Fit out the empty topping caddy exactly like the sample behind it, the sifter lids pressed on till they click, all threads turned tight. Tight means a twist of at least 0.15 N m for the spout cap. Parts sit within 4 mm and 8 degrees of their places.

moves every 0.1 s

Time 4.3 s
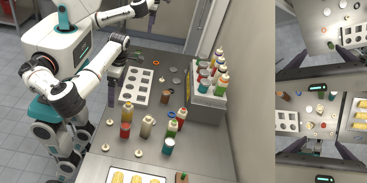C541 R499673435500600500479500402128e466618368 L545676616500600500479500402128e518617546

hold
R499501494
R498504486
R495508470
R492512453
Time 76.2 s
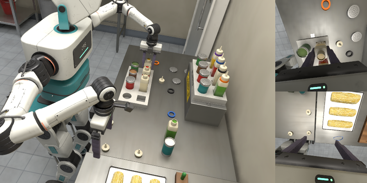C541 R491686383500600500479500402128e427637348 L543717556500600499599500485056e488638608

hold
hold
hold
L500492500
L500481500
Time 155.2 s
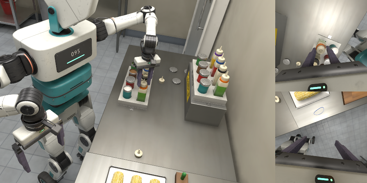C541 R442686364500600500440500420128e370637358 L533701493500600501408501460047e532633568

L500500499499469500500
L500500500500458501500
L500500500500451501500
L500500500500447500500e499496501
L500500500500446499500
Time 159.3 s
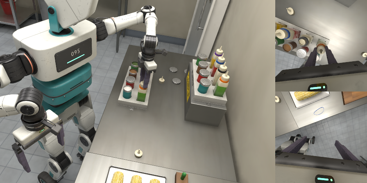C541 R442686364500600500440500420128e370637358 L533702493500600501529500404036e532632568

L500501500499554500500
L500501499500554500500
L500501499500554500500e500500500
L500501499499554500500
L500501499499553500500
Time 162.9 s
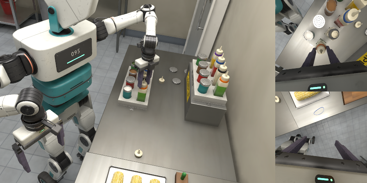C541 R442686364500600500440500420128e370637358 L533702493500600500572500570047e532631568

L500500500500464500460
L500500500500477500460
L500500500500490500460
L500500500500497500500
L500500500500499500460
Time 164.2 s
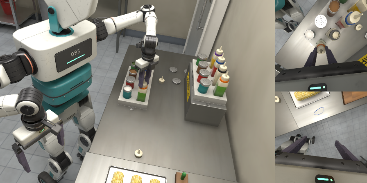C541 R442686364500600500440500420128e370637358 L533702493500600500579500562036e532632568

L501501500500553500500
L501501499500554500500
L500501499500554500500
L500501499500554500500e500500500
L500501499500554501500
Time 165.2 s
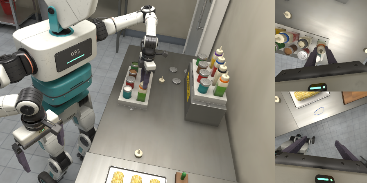C541 R442686364500600500440500420128e370637358 L534702493500600501518501402036e532632568

L500501499500554500500e500500501
L500501500499554500500
L500501499499554500500
L500501499500553500500
L500501499500546500500e500498500
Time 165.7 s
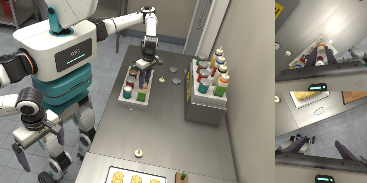C541 R442686364500600500440500420128e370637358 L533702493500600501426500433036e532634568

L500501499499536500500
L499501500500522500500
hold
hold
L499501500500501500511
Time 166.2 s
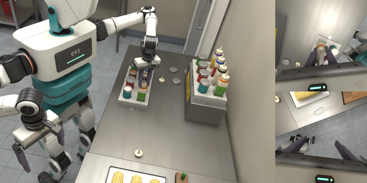C541 R442686364500600500440500420128e370637358 L534702493500600500408500461036e532633568

hold
hold
L500500500500501500500
hold
hold
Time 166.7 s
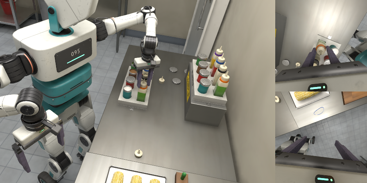C541 R442686364500600500440500420128e370637358 L533703493500600500407500462047e532633568

L500491500
L501483498500499500508
L505483486500493500500
L510488473500485500500
L515499457500471500500
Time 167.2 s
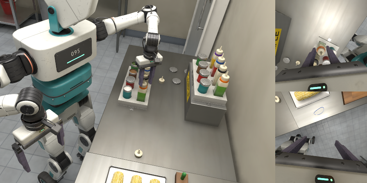C541 R442686364500600500440500420128e370637358 L535696489500600500411500455047e535629562

L518510447500458500500e517488447
L517515445500451500500e513489444
L515515447499449500500e509495447
L511514449499448499500e505498450
L506514451499447499500e501498451
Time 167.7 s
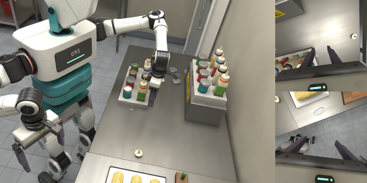C541 R442686364500600500440500420128e370637358 L544702458499600501483501401055e542625532

L501515452499447499500
L497514452499447499500
L493514453499447499500
L488515453499447499500
L483515451499447499500e484504451
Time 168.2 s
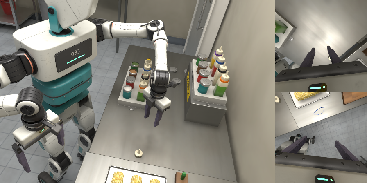C541 R442686364500600500440500420128e370637358 L542710432500600501574501433055e539627505

L479516449499448499500e479506449
L477518448499452499500e475512449
L478520450499458499500e472517453
L484520464499472499500e478518467
L492519481499485500500e487514481
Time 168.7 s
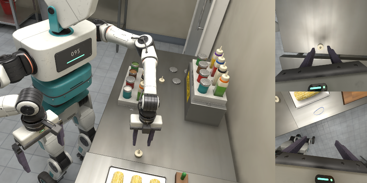C541 R442686364500600500440500420128e370637358 L532719408500600501600500504055e526634479

L498513493499494500500
L500507498
hold
L500501500
hold
hold
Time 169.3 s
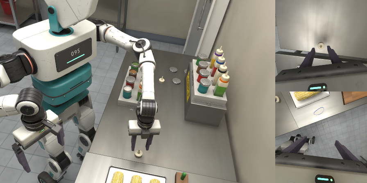C541 R442686364500600500440500420128e370637358 L531724405500600500599500512055e524637477

L500515501
L499530502499500499500
L498531501
L500523500500500500460
L500513500500500500460
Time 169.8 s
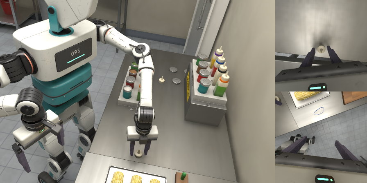C541 R442686364500600500440500420128e370637358 L530736405500600500599500512055e524643476

L500505500499500500460
L500501500500500500460
L500501500500500500490
L500501500500500500490
L500501500500500500490
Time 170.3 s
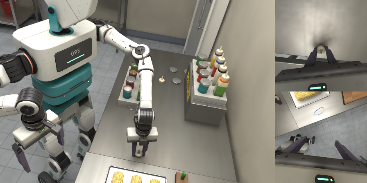C541 R442686364500600500440500420128e370637358 L530737405500600500599500512036e524644476

hold
hold
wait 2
L500492500500499500500
L500480502500496501500
L501463509500488501500
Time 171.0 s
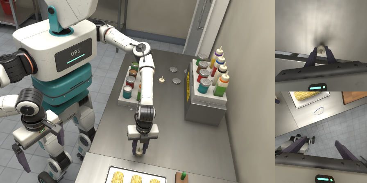C541 R442686364500600500440500420128e370637358 L530731406500600500598500518036e525641477

L502450518500480500500
L502447530500472500500
L502450540500466501500
L503457549501462501500e512457546
L505463554501459501500
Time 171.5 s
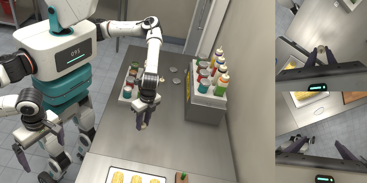C541 R442686364500600500440500420128e370637358 L532705426501600498571500570036e533619496

L505468558501455501500
L504471560502453501500
L504475561502452501500
L504478562501452501500
L505481564501452501500e498497565
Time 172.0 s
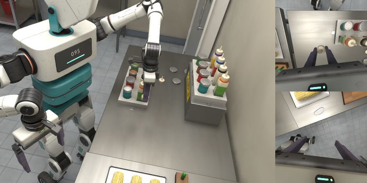C541 R442686364500600500440500420128e370637358 L533690459501600498490502599036e533604529

L505484565501453501500e500514567
L506489565502454501500e498524567
L505492565502456501500e493532565
L505495566502459500500e487537563
L505500566502462500500
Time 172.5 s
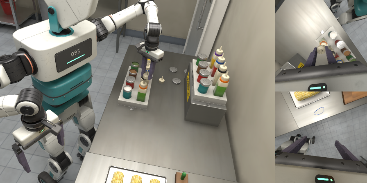C541 R442686364500600500440500420128e370637358 L536685494501600499420502560036e529618566

L505509563502467501500
L504517555502473501500
L503522536502482500500
L501523517502490500500
L501516505
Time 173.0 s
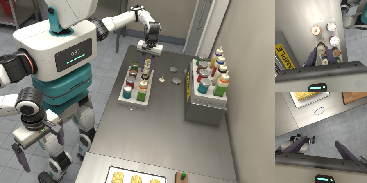C541 R442686364500600500440500420128e370637358 L536695514500600500404500528036e519640585

L501508501
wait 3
L500500500
hold
hold
L500504500
